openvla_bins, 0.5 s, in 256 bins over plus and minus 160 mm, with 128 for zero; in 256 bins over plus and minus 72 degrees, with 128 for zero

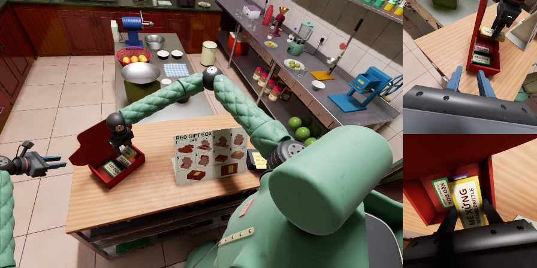R -408 82 1030, -12 65 75, 62 -54 57, 56. L -625 122 856, 39 3 92, 78 52 -34, 36. Base. Camera 1006, 13 -65 -75

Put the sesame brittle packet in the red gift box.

123 134 122 128 128 128 125 129 128 128 128 128 128 83 128 128 128
